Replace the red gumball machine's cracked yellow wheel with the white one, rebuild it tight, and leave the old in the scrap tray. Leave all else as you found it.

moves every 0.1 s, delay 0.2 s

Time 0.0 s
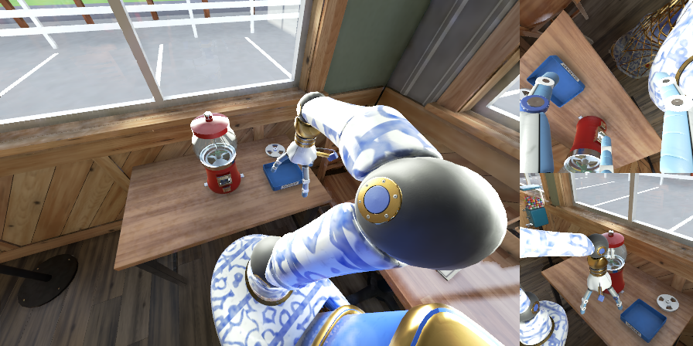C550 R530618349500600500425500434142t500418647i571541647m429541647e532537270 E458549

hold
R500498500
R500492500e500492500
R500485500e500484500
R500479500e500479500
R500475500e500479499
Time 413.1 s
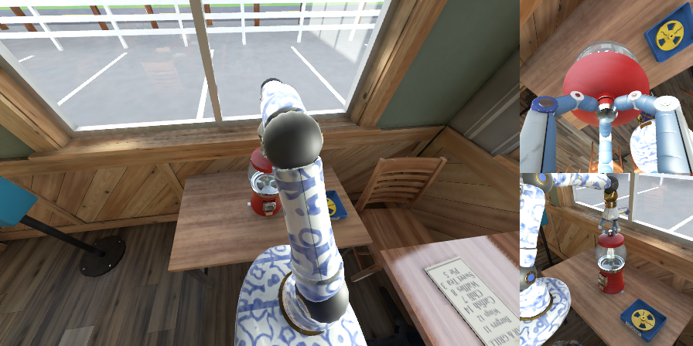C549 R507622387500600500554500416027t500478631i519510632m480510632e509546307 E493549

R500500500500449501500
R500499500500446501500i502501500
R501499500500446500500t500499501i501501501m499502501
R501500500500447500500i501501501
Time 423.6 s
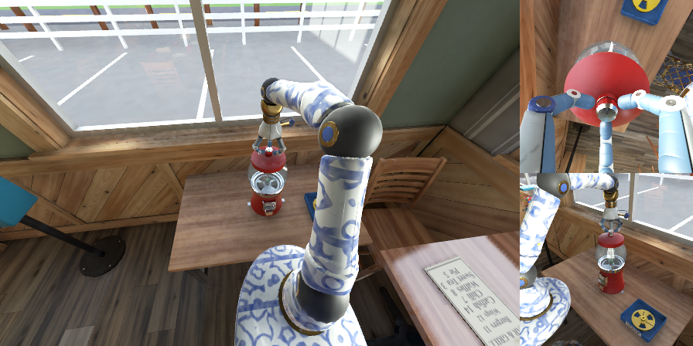C549 R507622388500600501489501401036t500474633i522513632m477513632e534546312 E493549

R500501500500501500500t500503500i498499500m502499501
Rt500509500i493496500m507496501
R500501500500503500500t500511500i490494500m510495500
R500500500500505500500t500502499i496497498m504498498
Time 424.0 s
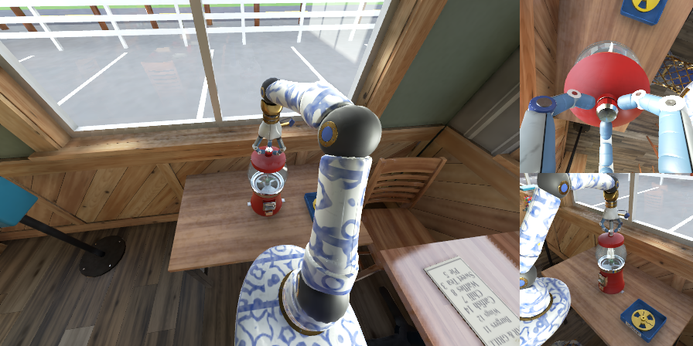C549 R507622388500600500489500401034t500475633i522513632m478512633e534546312 E493549

R500500500499510500500t500504496i491495493m509495493
R500501500499519500500t500509492i485492487m515491487
R500500500500533500500t500510493i484492488m516491488
R500499500500545500500m515491489
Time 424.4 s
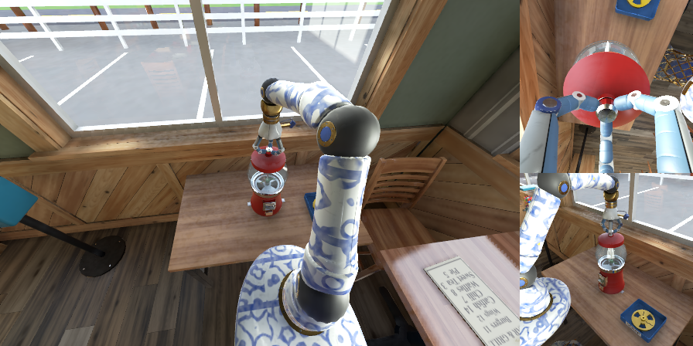C549 R507623388500600499476499403024t500481632i518510632m482510632e534546312 E493549

R500499501500551500500
R500499501500552500500
R500499501500553500500i484493489
R500499501499552500500
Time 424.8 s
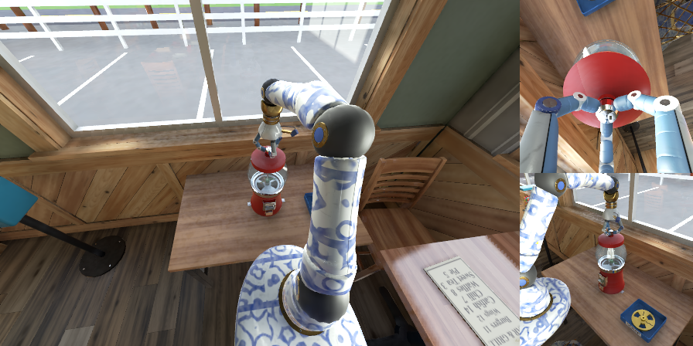C549 R507623388500600500421500439023t500482631i518509631m482511632e531546312 E493549

R500499501499552500500
R500499501500552500500
R500499501500552500500
R500499501499552500500
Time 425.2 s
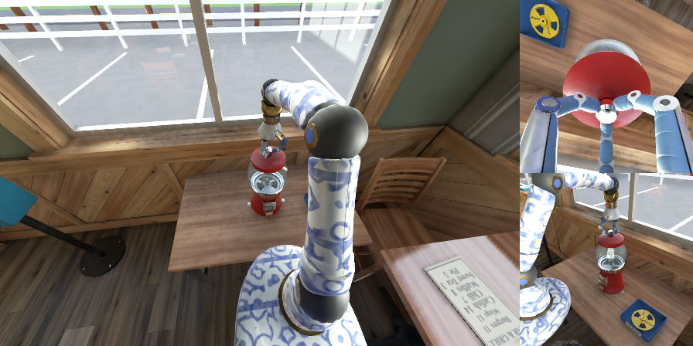C549 R507623387500600500401500513023t500481631i519509631m483511631e528545311 E493549

R500499502499552500500
R500500502499551500500i483495489m513491490
R501500501500552500500
R501500501500552500500
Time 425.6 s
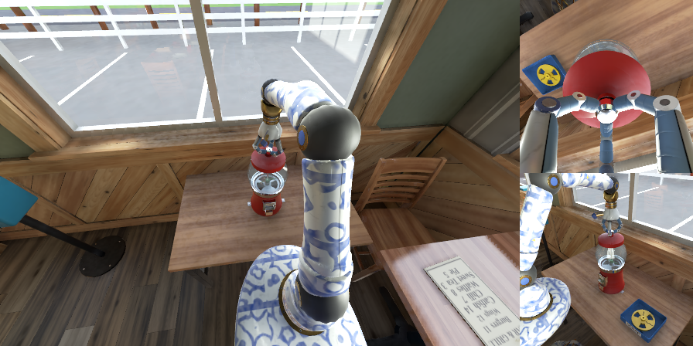C549 R507623388500600500439500579023t500481631i519508631m483510631e524545310 E493549

R501500501499552500500
R501500502499552500500
R501500501500552500500
R501500501500552500500
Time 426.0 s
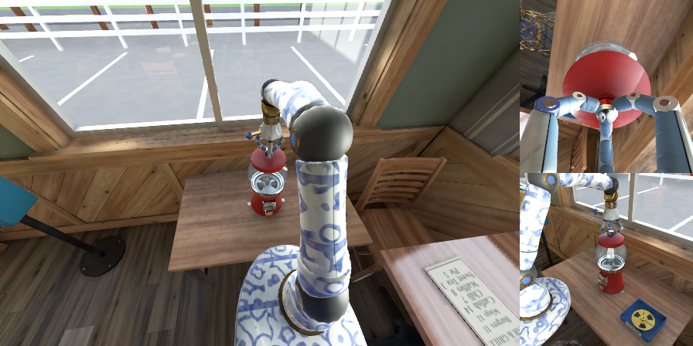C549 R507623387500600500513500599024t500481631i518509631m482510631e521545309 E493549

R502500501499552500500
R502500501499552500500
R501500501500552500500
R501500500500552499500
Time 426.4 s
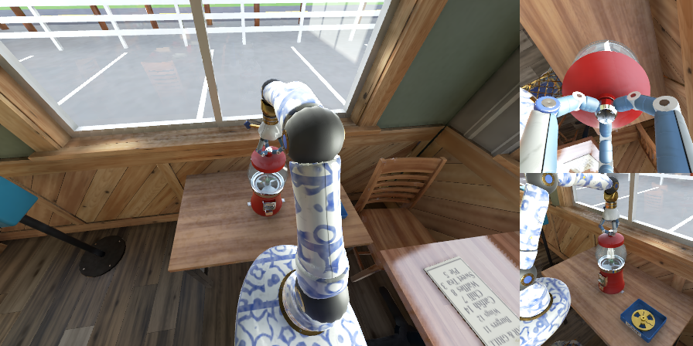C549 R507623388500600500579501561024t500481631i517509631m482509631e518545309 E493549

R501500500500552500500
R501500500500552500500
R501501500500552500500
R501501500499552500500
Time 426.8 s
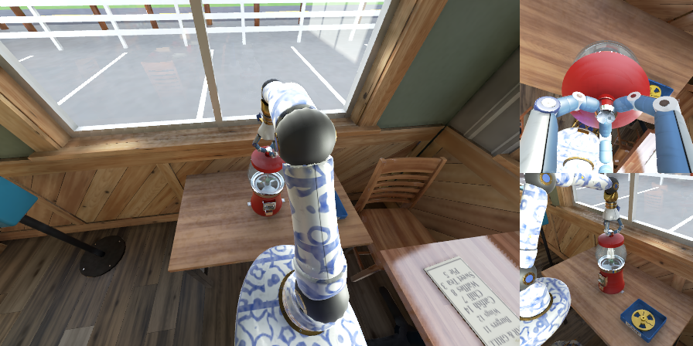C549 R507623388499600500599501487024t500481631i517510631m481509631e515545308 E493549

R501501500499552500500i486494491m515492490
R501501500500549499500
R500501500500531499500
hold
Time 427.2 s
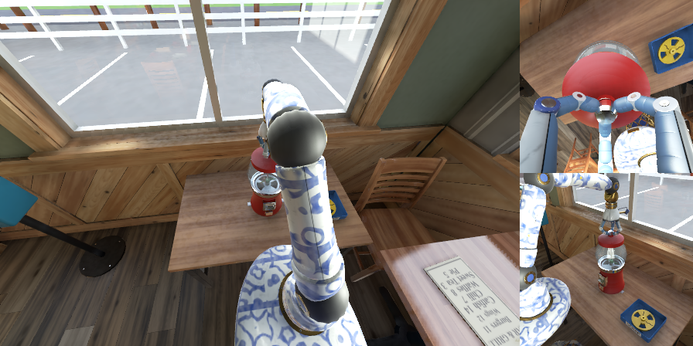C549 R507623388499600500561500420024t500481631i517510631m481509631e511546308 E493549

hold
hold
R500499500500498500500t500505497i492496496m508496496
R500498500500497499500t500501500i499500500m501500500
R500498500500494499500t500499500i501500500m499500500
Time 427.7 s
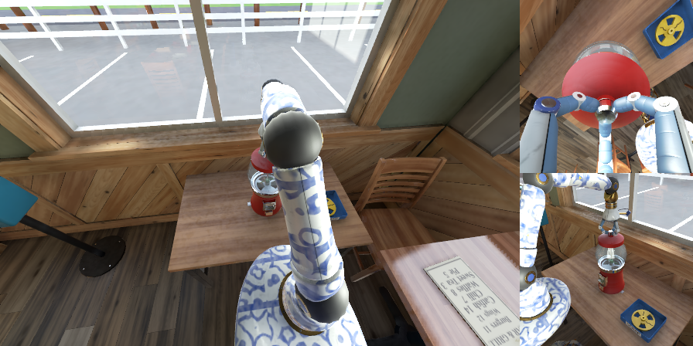C549 R507623388500600500545500411024t500481631i517510631m481509631e510546308 E493549

R500498500500488500500t500498500i502501500m499501500
R500499500500477501500t500497499m499501499
R500499500500465500500t500497499i502501499m498502499
R500499499500455500500t500497500i502501500m497502500
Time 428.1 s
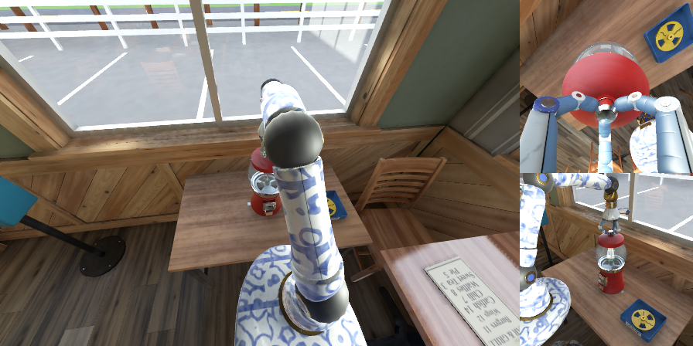C549 R507622388500600500554500416027t500479632i518511632m479509632e510546308 E493549

R500500500500450500500t500498500i502501500m498502500
R501500500500447500500t500498501i502501501m500501501
R500500500500446501500t500498501i502501501m500501501
R500500499500446501500i502501501
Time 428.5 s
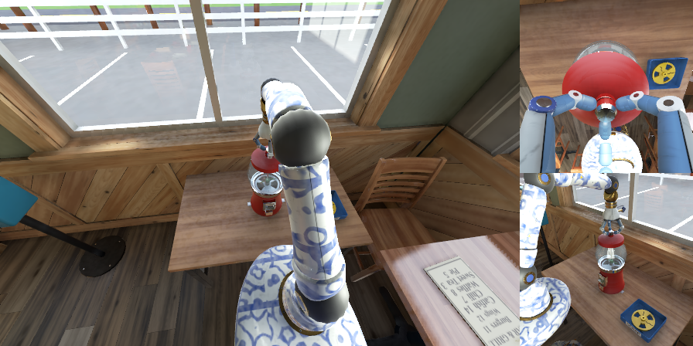C549 R507622388501600500593499464033t500476631i520512631m477511632e513546308 E493549

R500500500500446500500t500499501i502501501m500501500
R500500500500446500500
R500500500500446500500
R500499500500447501500
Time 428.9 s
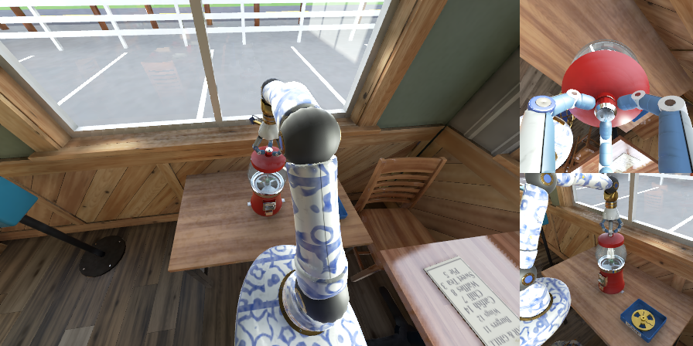C549 R507622388500600500590500544036t500474632i522513632m477512633e517545308 E493549

R500500500500447501500
R500500500500446500500
R500500500501447500500
R500500500500447500500
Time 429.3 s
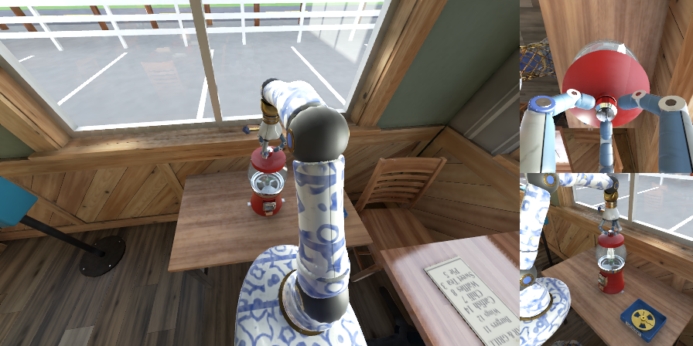C549 R507622388500600500529500596036t500474633i523513633m477513632e520545309 E493549

R500500500500446500500
R500500500500445500500
R500499500500446500500
R500499500500446500500
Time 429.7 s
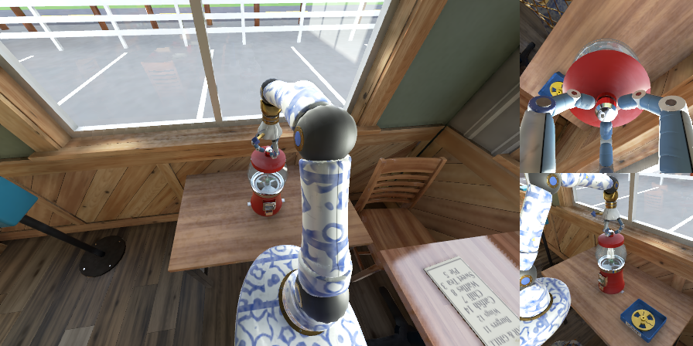C549 R507623388501600500460500592036t500474633i523513633m477513632e523545310 E493549

R500500500500447501500
R501500500500446500500
R500500500500446500500
R500500500500447500500
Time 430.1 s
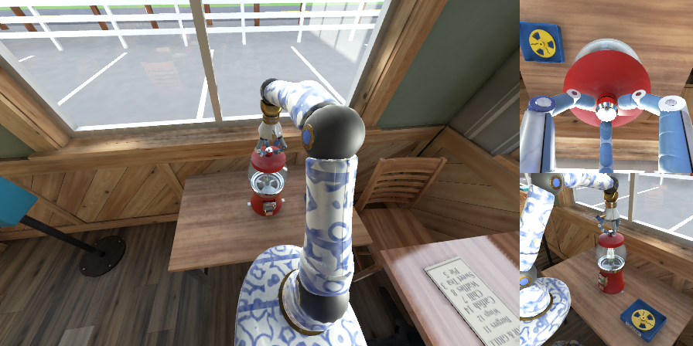C549 R507622388500600500403500524036t500474633i523513633m477513632e527545310 E493549

R500500499500446500500
R500500499500446501500
R500500500501447501500
R500500500501446500500e505500500
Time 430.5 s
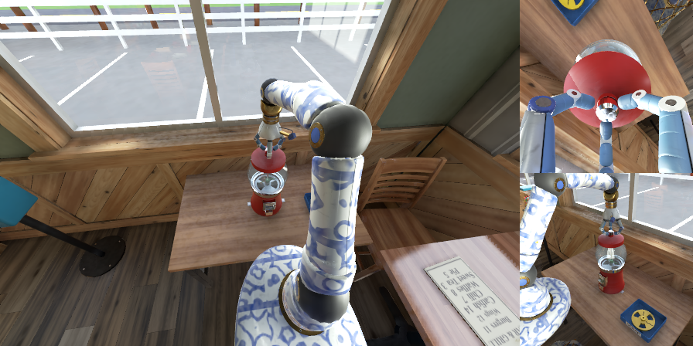C549 R507623388501600500411500454036t500474633i523513633m477513632e530546311 E493549

R500500500500450500500
R499499500500468500500
hold
hold
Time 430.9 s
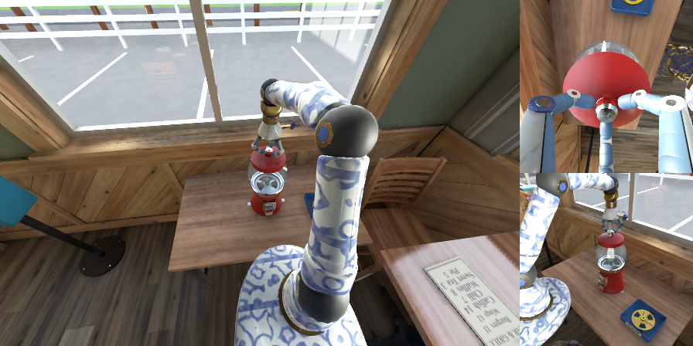C549 R507623388500600500481500402036t500474633i523513633m477513632e533546312 E493549

hold
Rt500503500i498498500m502499500
R501500500500501500500t500509500i493496500m507496500
R500500500500503500500i492495500m508496500
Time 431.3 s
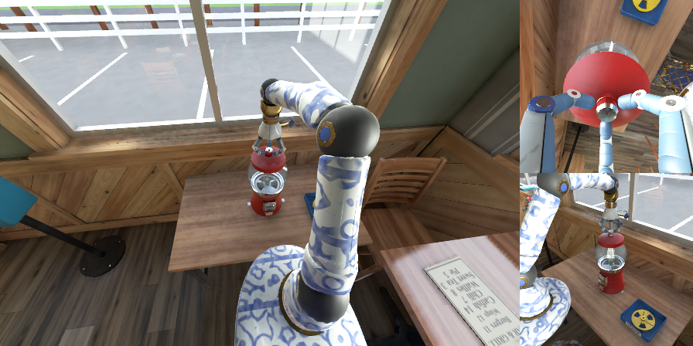C549 R507623388500600500490500401036t500474633i523513633m477513632e533546312 E493549

R500500500500505500500t500503498i495497497m505498497
R500500499500510500500t500505495i491495493m509495493
R500500499500518500500t500510492i485492488m515491488
R500499500500533500500t500511493
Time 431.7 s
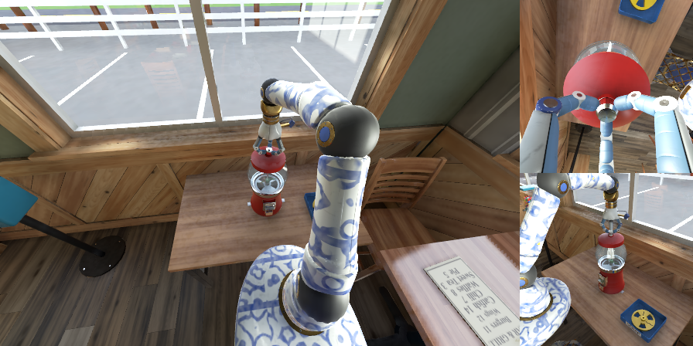C549 R507623388500600500484500401025t500480632i518510633m482511632e533546312 E493549

R500498500500546500500i485493489
R500498500500551500500t500510494
R500499500500552500500
R500499500500553501500i485492489
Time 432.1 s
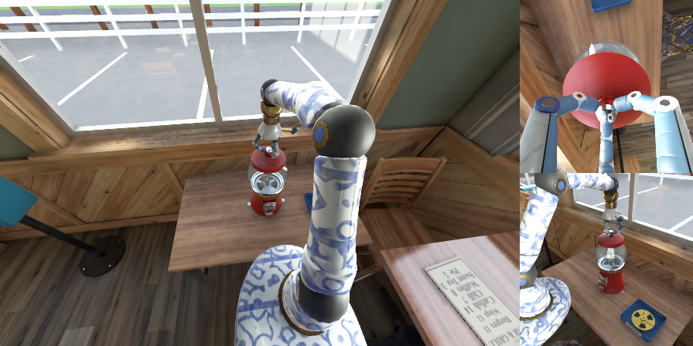C549 R507623387501600500435500424023t500481631i518510631m483510631e531546311 E493549

R500499501500552501500
R500499501499552500500
R500499501499552500500
R500499501500551500500
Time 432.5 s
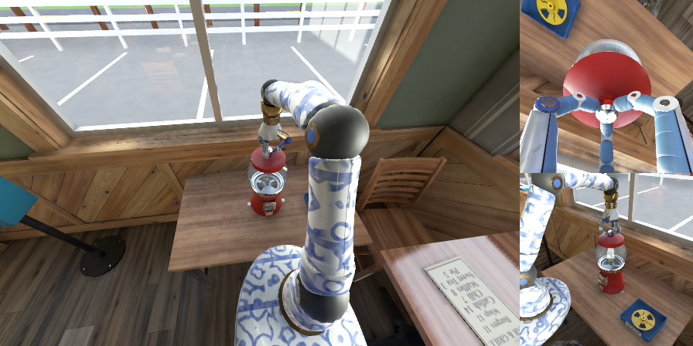C549 R507623387500600500400500493023t500481631i518509631m483510631e528545310 E493549

R500499501500552500500i484493489m513490490
R500499501500552500500
R500499501500551500500
R500500501500552500500
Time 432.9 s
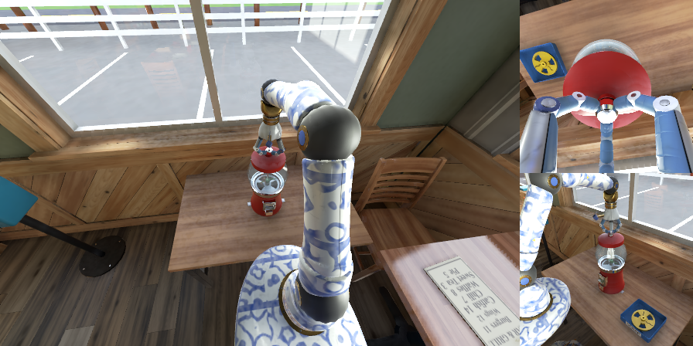C549 R507623387500600500419500558023t500481631i518509632m483510631e524545310 E493549

R501500501500553500500
R501500501500552500500
R501500501500551500500
R501500501500552500500
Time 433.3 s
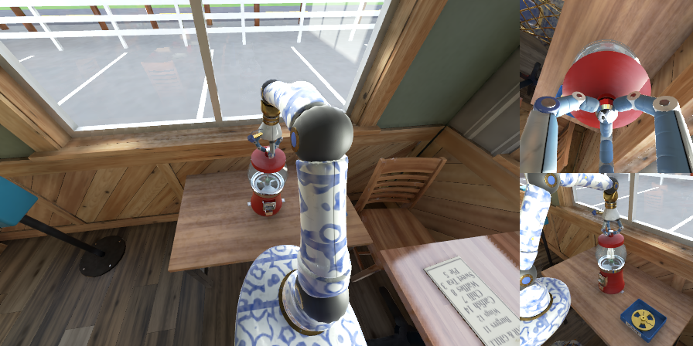C549 R507623387500600500493500600023t500480631i518509631m483510631e521545309 E493549

R501500501500553500500
R501500501500552500500
R501500501499552499500
R502500501499552499500
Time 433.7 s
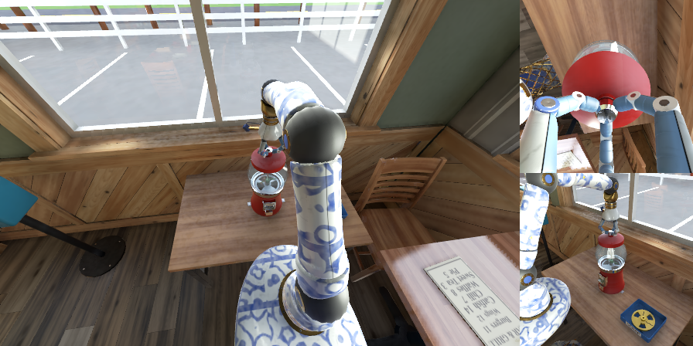C549 R507623387500600500566500575023t500480631i517509631m483510631e518545308 E493549

R502500501500553500500
R501500500500552500500
R501500500500551499500
R501501500499552499500
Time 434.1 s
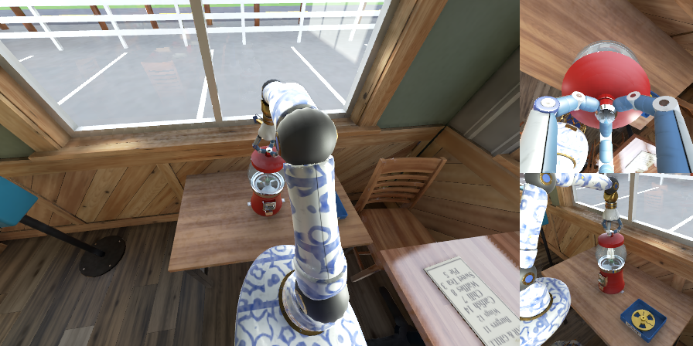C549 R507623388500600500599500515023t500480631i517509631m482509631e515545308 E493549

R501501500499553500500
R501501500500552500500
R501501500500549499500
R501501500499530499500
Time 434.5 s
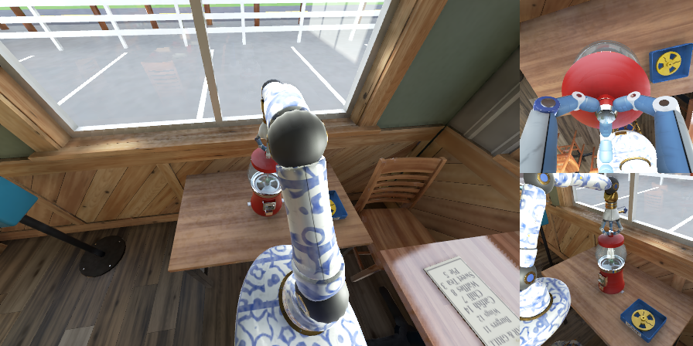C549 R507623388500600500581500441023t500480631i517509631m482509631e511546308 E493549

R501501500499511500500
hold
hold
R501499500500498500500t500508496i489494492m510493493
